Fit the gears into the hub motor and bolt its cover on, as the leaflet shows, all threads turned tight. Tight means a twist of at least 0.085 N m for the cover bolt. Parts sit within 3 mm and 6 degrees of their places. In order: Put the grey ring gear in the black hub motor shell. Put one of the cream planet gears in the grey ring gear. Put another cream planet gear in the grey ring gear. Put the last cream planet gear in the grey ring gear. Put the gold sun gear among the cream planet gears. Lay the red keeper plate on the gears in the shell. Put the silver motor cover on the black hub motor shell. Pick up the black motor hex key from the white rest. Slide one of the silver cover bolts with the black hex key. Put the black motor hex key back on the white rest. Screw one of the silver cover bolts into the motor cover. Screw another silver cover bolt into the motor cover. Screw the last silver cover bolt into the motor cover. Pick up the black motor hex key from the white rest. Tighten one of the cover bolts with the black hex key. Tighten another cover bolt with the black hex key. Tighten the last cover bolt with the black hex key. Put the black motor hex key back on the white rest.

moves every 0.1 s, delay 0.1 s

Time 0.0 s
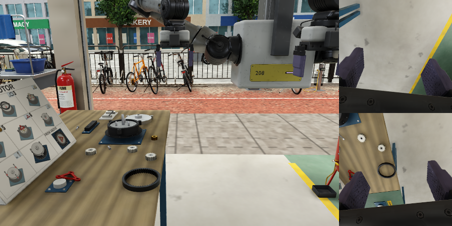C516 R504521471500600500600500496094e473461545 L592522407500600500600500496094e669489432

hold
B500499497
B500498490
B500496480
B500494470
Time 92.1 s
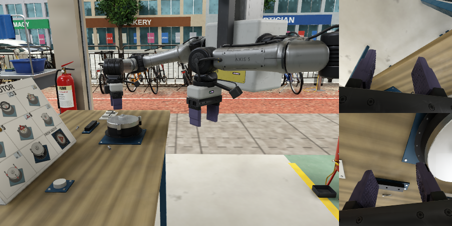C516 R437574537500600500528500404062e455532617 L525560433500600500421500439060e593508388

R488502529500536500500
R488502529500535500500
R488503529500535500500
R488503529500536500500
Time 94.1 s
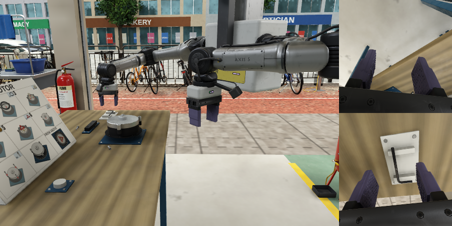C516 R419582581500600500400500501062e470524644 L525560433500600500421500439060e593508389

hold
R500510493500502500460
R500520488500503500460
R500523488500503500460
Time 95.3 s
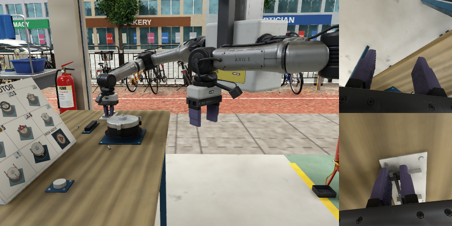C516 R419595576500600500400500505017e468530639 L525560433500600500421500439060e593508389

R500500500
hold
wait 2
R502489499500496500500
R505479497500491500500
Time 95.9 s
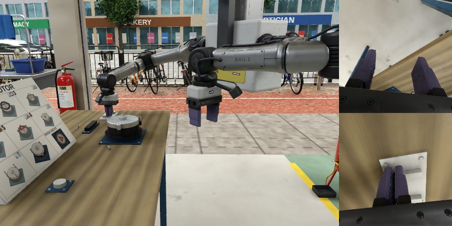C516 R419595576500600500400500505004e468530639 L525560433500600500421500439060e593508389

R510482494500480500500
R516493490500470500500
R520499489500465500500
R521500489500464500500
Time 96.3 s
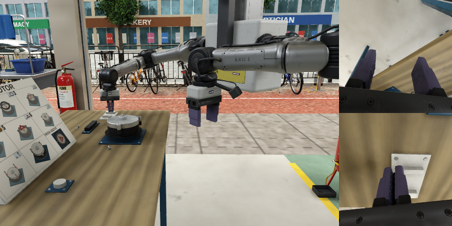C516 R423589573500600500403500477004e468528640 L525560433500600500421500439060e593508389

R520500489500464500500
R520500489500464500500
R520500488500463500500
R520500488501464500500
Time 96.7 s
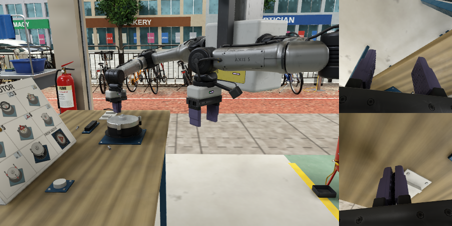C516 R432589569500600500429499429004e469528641 L525560433500600500421500439060e593508389

R520500488500464500500
R520499488500464500500
R520500489500464500500
R520500489500464500500e497500496
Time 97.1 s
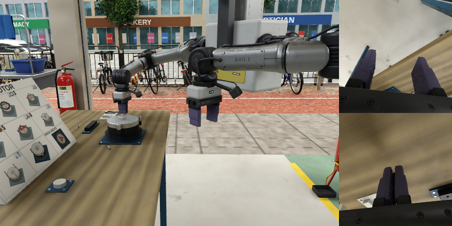C516 R441588563499600500477500403004e468529640 L525560433500600500421500439060e593508389

R520500488500464499500e495500493
R519499488500464500500
R520500489500463500500
R520500489500464500500
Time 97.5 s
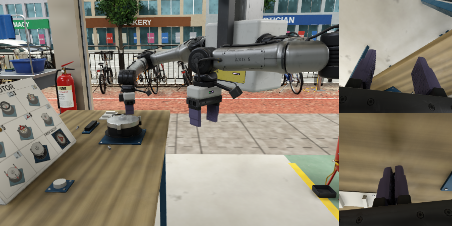C516 R449588559500600500524500403004e466530638 L525560433500600500421500439060e593508389

R519500489500466500500
R517499489500469500500
R513499492500477500500
R508500496500486500500
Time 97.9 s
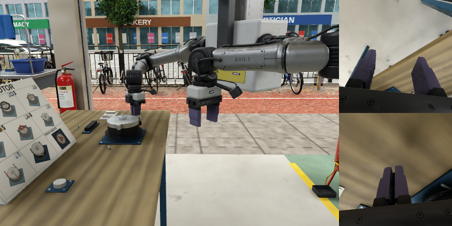C516 R458588554500600500574500433004e465532635 L525560433500600500421500439060e593508389

R504500498500492500500
R503500499500494500500
R502500499
hold
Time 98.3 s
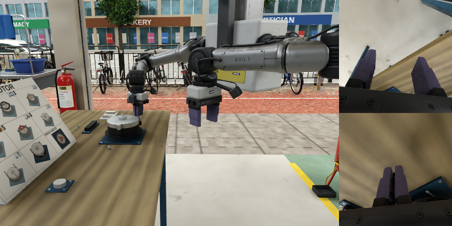C516 R461588552500600500584500445004e464532634 L525560433500600500421500439060e593508389

hold
hold
hold
R500507500
R499513500
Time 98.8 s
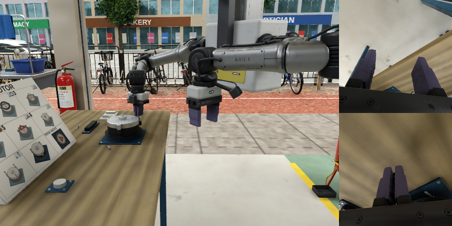C516 R461589552500600500584500446004e464532633 L525560433500600500421500439060e593508389

R500517499500499500500
R500518498
R501514494500500500500
R501507490
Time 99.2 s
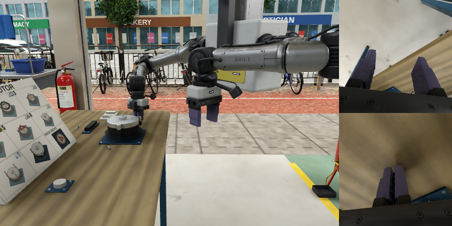C516 R461596552500600500584500447004e464535632 L525560433500600500421500439060e593508389

R501502486
R502501482e491505483
R502500480
R502499480
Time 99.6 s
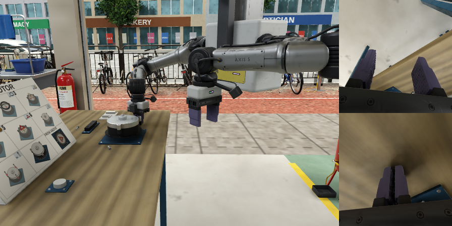C516 R462597546500600500584500446004e462538627 L525560433500600500421500439060e593508389

R502499482
R501500484
R500500489500497500500
R499500493500493500500
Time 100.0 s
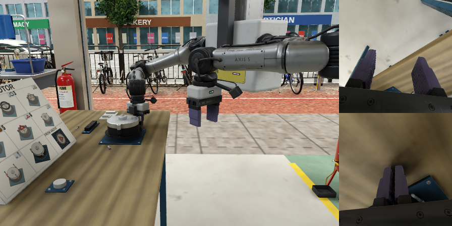C516 R462597537500600500585500447004e459541619 L525560433500600500421500439060e593508389

R497500496500488500500
R496500498500484500500
R496500499500482500500
R497500500500483500500
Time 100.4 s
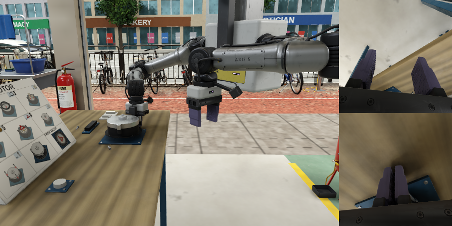C516 R461597536500600500594500465004e458542617 L525560433500600500421500439060e593508389

R498500503500489500500
R500500506500495500500
R501500509500498500500
R501500511500499500500
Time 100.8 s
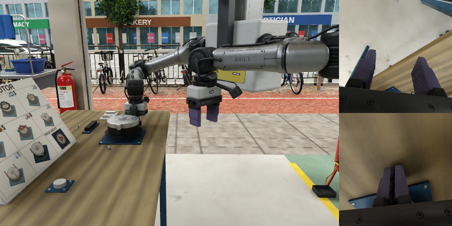C516 R460597537500600500598500478004e458541618 L525560433500600500421500439060e593508389

R501500513500499500500
R501500514500499500500
R502500515500499500500
R502500515500499500500
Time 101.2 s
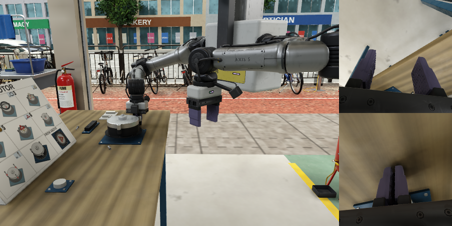C516 R461597543500600500598500480004e460539623 L525560433500600500421500439060e593508389

R501500515500499500500
R502500514500499500500
R502500514500499500500
R502500513
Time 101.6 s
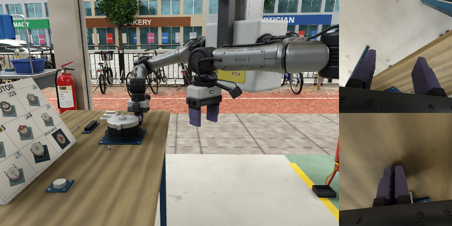C516 R462597550500600500598500482004e462536629 L525560433500600500421500439060e593508388

R501501510
R501503509
R501503509
R502502510
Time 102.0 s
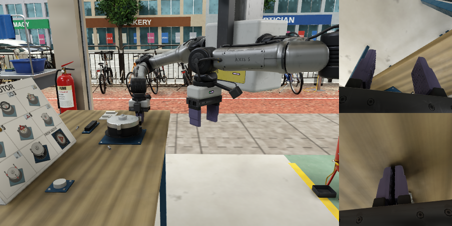C516 R462598554500600500598500482004e465534634 L525560433500600500421500439060e593508389

R501500509
R501499508
R501496504
R500492501500501500500
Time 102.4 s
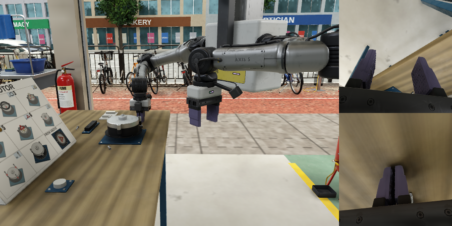C516 R463598558500600500598500482004e467533637 L525560433500600500421500439060e593508389

R500486499500506500500
R501483500500513500500
R503484502500523500500
R504488503500531500500
